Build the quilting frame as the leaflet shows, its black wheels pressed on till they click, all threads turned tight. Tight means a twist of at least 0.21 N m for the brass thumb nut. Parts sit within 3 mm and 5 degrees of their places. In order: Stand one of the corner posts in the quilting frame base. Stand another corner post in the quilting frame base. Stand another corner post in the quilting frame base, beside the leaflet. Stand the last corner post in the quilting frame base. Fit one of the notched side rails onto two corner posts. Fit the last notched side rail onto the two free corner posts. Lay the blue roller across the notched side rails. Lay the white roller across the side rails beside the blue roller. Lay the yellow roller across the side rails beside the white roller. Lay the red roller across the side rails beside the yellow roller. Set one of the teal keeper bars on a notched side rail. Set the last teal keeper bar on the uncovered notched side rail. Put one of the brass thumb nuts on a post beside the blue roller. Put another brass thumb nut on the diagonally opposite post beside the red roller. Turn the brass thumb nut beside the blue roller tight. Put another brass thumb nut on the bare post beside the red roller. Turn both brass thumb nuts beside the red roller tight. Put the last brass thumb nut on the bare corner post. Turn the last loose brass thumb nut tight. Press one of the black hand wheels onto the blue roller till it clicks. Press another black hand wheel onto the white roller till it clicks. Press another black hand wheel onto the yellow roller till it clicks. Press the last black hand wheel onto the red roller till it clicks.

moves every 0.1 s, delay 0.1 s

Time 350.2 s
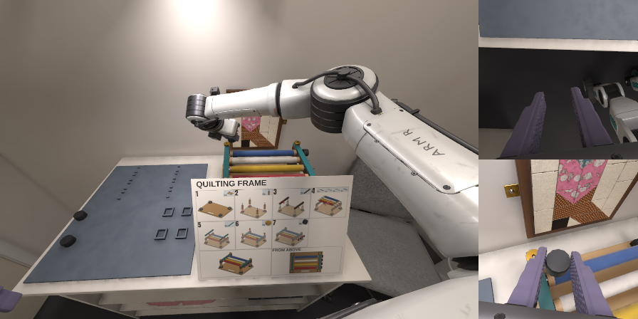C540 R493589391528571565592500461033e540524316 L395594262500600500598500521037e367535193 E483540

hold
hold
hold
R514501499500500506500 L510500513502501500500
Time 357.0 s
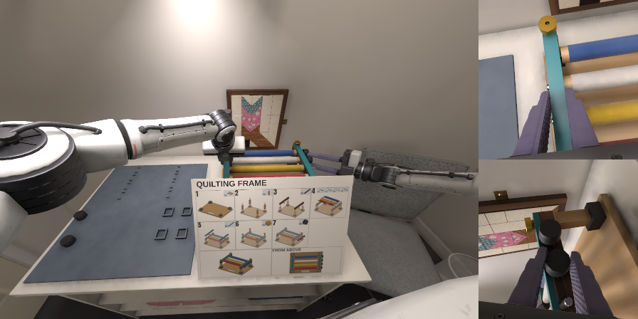C540 R573611382427525564502594466033e625546281 L487606372498587550600501503021e439531283 E483540

R504500501500500500500 L500500499500500499500e499497500
R508500501500501500500 L496500500500499500500e498499500
R508500501500502500500 L495500500
hold
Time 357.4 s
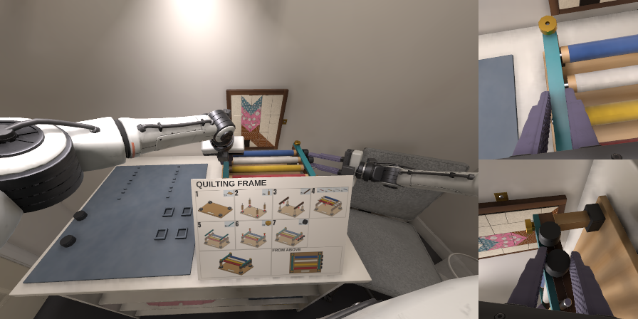C540 R574611382427525564502594466033e625546281 L486606372499587550600500503021e438531283 E483540

hold
hold
R500500500500501500500 L499500500500500501500
R497499500500501500511 L500500500500500501516
R496499500
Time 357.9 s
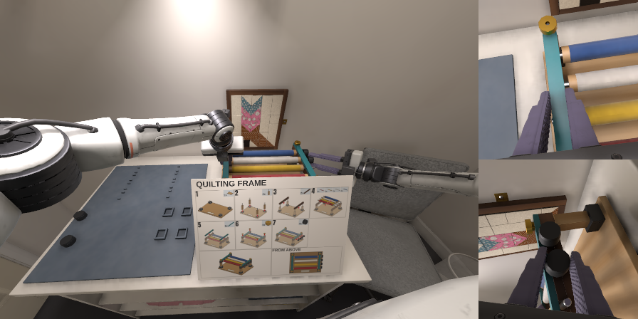C540 R574611382427525564502594466033e625546281 L486606372499587550600500503021e438531283 E483540

hold
R500500500500500500500
hold
hold
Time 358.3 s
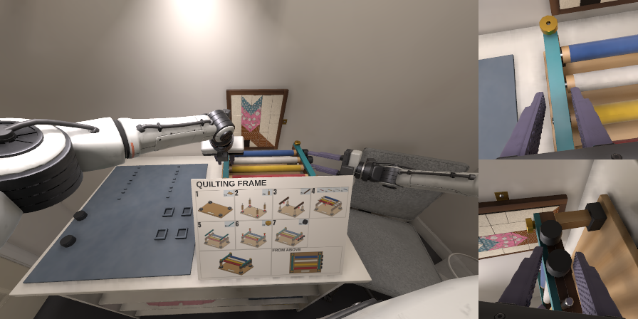C540 R573611382427525564502594466044e625546280 L486606372499587550600500503037e439531283 E483540

R502500500 L501498500
R511498496 L501486500
R521495493 L500474500
R523484492 L500470499
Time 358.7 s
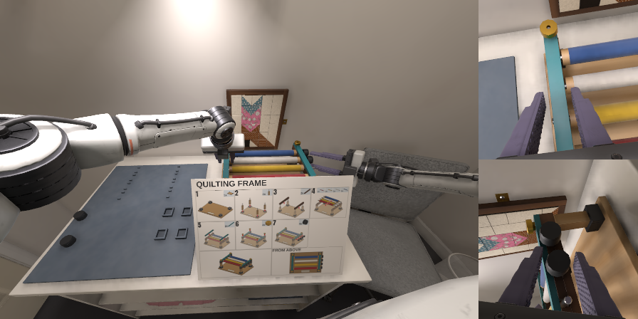C540 R578610380427525564502594466044e626545278 L486601372498587550600500503037e438528283 E483540

R519473493 L500476499
R513463495 L500486500
R508457497
R504455499
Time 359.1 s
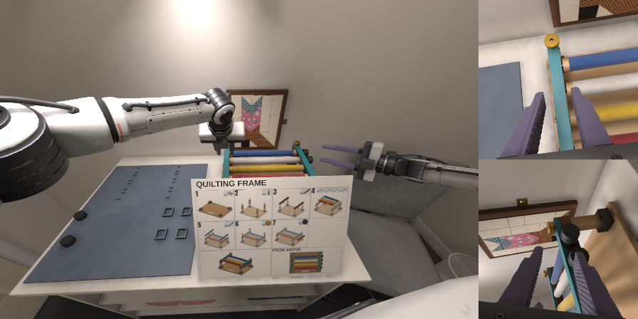C540 R584595378427525564502594466044e631542269 L486594372498587550600500503037e438525282 E483540

R502457499
R501466499
R501477500
R500489500
